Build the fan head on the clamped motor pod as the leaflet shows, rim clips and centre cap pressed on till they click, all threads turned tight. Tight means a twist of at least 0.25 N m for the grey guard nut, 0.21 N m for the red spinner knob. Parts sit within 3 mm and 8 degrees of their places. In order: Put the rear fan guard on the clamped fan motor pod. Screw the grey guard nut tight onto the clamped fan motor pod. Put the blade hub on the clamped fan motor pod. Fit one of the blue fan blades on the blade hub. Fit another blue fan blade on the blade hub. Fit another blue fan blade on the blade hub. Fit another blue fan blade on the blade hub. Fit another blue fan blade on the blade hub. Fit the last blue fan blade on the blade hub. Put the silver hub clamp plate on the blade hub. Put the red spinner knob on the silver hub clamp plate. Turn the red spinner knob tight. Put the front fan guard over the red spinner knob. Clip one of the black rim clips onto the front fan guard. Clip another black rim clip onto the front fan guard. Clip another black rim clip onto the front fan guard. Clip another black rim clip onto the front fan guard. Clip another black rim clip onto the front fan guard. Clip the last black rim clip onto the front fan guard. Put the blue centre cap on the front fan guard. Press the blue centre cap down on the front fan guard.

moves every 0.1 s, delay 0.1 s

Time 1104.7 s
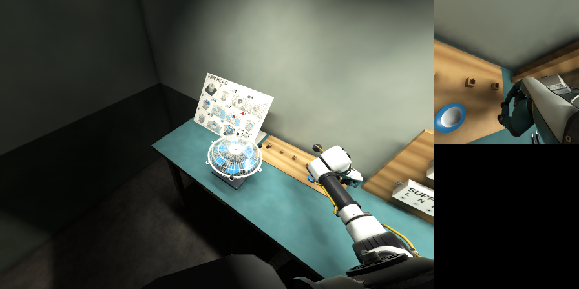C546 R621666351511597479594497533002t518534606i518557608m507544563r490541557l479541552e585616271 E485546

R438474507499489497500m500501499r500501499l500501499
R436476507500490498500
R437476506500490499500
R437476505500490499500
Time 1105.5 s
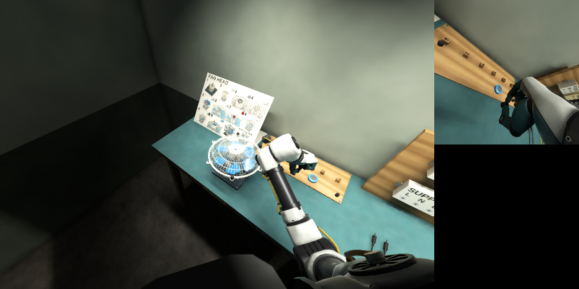C546 R571646355520597485580492559002t518534606i518557608m507545562r490542556l478542551e550631274 E485546

R437479501501490501500
R438482501501488500500
R442488501500488500500
R458498501500490500500
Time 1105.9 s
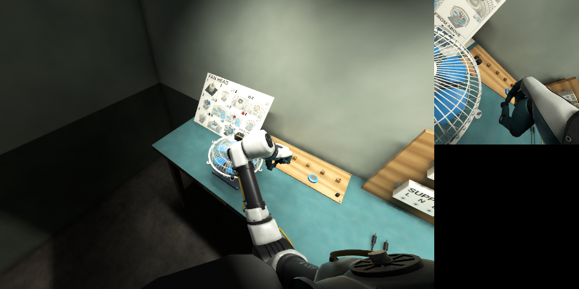C546 R547640356522597489570492571002t518534606i518557608m506545562r490542556l478542551e525631274 E485546

R476506500500493500500
R490507499500496500500
R496504499
R498501500500499501500
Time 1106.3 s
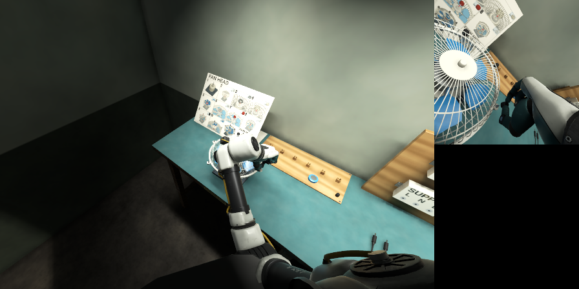C546 R541642357523597490565492576002t518534606i518557608m507545562r490542556l478542551e519631271 E485546

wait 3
R499498499
hold
hold
R499500499
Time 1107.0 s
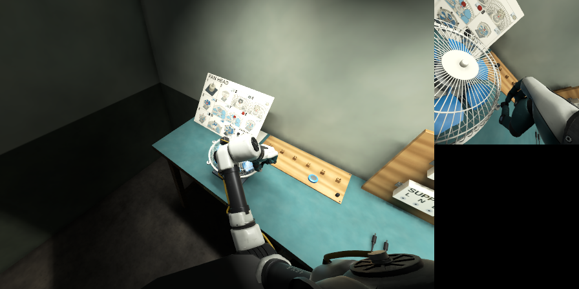C546 R540642357522597491565493576002t518534606i518557608m507545562r490542556l478542551e519631271 E485546

R499502499
R500504499499500500500
R500504499
R500503499
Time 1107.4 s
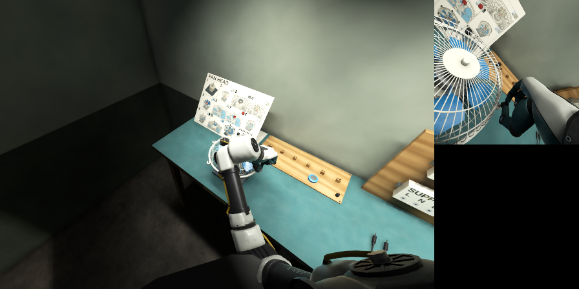C546 R540644357522597490565493576002t518534606i518557608m507545562r490542556l478542551e520631271 E485546

R499503499
R499503499
R499504499
R499503499
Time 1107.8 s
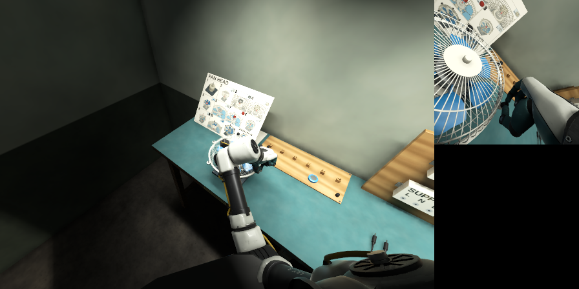C546 R540646357522597490565493576002t518534606i518557608m507545562r490542556l478542551e520632270 E485546

hold
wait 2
R499499499t500509496i502490494m500499501l500500501
R499501499t501515493i503485490r500501501
R499503498t502517491i504482488m500500501r500501500
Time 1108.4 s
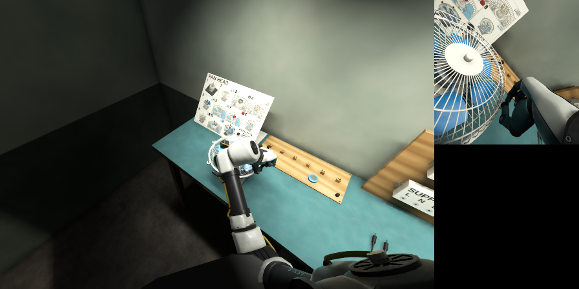C546 R540647357522597490565493576002t518534606i518557608m507545563r490542556l478542551e520632270 E485546

R499505498t502518490
R499508497i504481487m500501500l500500499
R499510497m500500499
R499512497
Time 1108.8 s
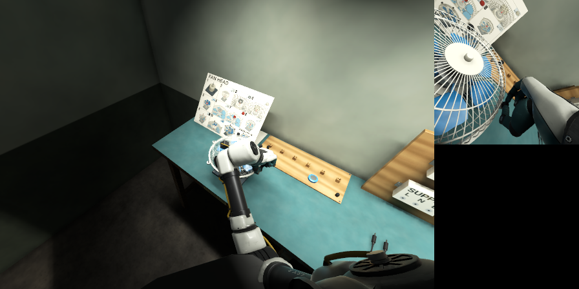C546 R541647357522597491565492576002t518535606i518558608m507545563r490543556l478542551e521632269 E485546

R499499500500500500500
R499499500499500500500
hold
hold
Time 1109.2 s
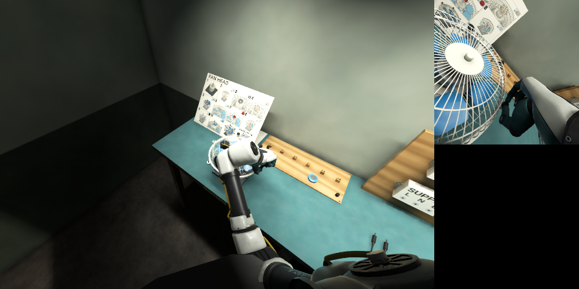C546 R540647357522597490565493576002t518534606i518557608m507545563r490543556l478542551e521632269 E485546

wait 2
R499500499i504482488
R499499499t501509496i502491495
Rt500499500i500499500
R499498499t500497500i500502500
Rt500495500i499505500
R499498499t500494502i499508499m500499503r500499502l501499502
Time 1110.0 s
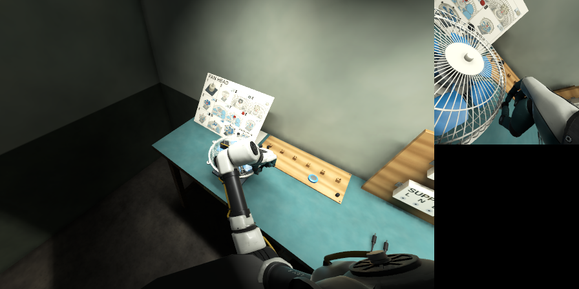C546 R540647357522597490565493576005t518531606i518559609m507545563r490543556l478542551e520632269 E485546

R499496499t499498500i499506499m500499506r500497504l500499503
R501487499i500503499m500500507r500498506l501497504
R505480499500501501500m500500506r500499504l501499505
R523483497500504502500t500501500i500499500m500500506
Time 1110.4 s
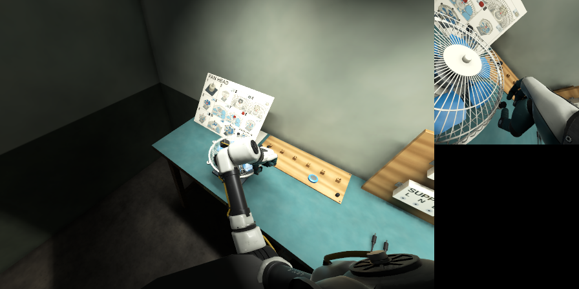C546 R541643357522597490565493576010t517529606i518565607m507544570r490540562l479539555e521631271 E485546

R543493495500506504500r500500502l500500503
R556506493499506504500r500500502
R557515493499506503500r500500502l500500502
R556521492499506502500r500500502
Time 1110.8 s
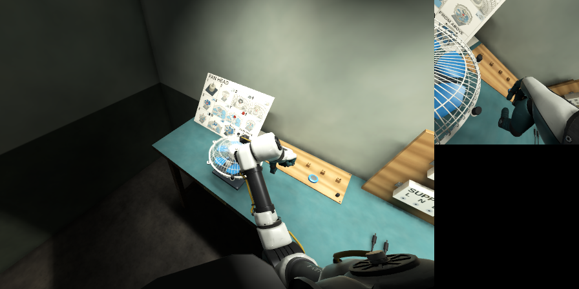C546 R561645354516598488571497570009t517530606i518564608m507544574r490540564l478539558e544633271 E485546

R555522492499506502500r500500502
R552521493500506502500
R548520494500506501500
R537516495500504501500
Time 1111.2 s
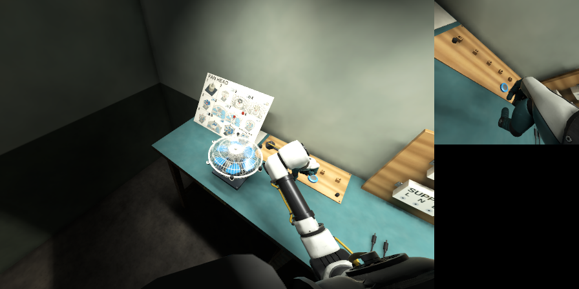C546 R582655352512598486577500564009t517530606i518564608m507544574r490540566l479539559e570627265 E485546

R526510496500503501500
R513504497
hold
R498499500
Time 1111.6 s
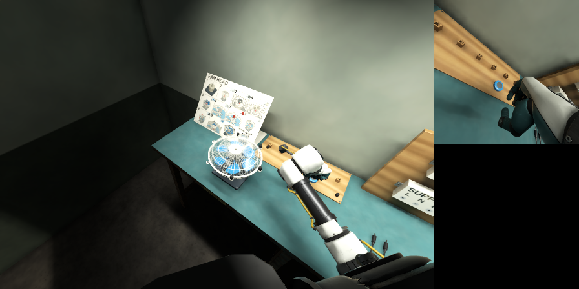C546 R589658350510598485579501561009t517530606i518564608m507544574r490540566l479539559e578623263 E485546

hold
hold
hold
B499501501
B496505510
